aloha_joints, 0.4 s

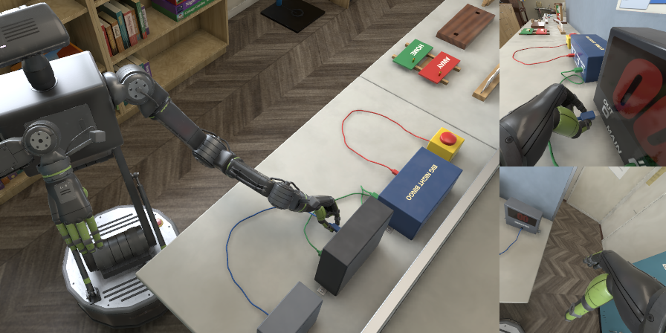R joints 113 21 -79 109 -100 100 -94, 426 -10 389, 0 0 -100, 100 0 0, 96, tips 15 -12 123, 21 106 124, 4 106 125, -13 107 122, -28 104 102. L joints 23 29 13 70 -20 -67 109, 527 635 48, 59 23 -77, 36 -93 0, 5, tips 15 -32 124, 16 -60 125, 7 -45 62, -10 -43 56, -22 -42 51. Torso joints 404. Base. Camera 1053 70 1279, -54 28 -79, 45 89 0
[0.403, 0.512, 0.219, 1.220, -0.349, -1.170, 1.904, 0.05, 0.015, -0.032, 0.124, 0.016, -0.060, 0.125, 0.007, -0.045, 0.062, -0.010, -0.043, 0.056, -0.022, -0.042, 0.051, 1.978, 0.366, -1.381, 1.910, -1.750, 1.740, -1.635, 1.00, 0.015, -0.012, 0.123, 0.021, 0.106, 0.124, 0.004, 0.106, 0.125, -0.013, 0.107, 0.122, -0.028, 0.104, 0.102, 0.404, 0.000, 0.000, 0.000]

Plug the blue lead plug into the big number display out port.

[0.491, 0.516, 0.188, 1.112, -0.365, -1.158, 1.888, 0.00, 0.016, -0.045, 0.120, 0.018, -0.047, 0.120, 0.007, -0.045, 0.063, -0.011, -0.043, 0.056, -0.021, -0.041, 0.051, 1.978, 0.366, -1.380, 1.910, -1.750, 1.740, -1.635, 1.00, 0.015, -0.012, 0.123, 0.021, 0.106, 0.124, 0.004, 0.106, 0.125, -0.013, 0.107, 0.122, -0.028, 0.104, 0.102, 0.404, 0.000, 0.000, 0.000]
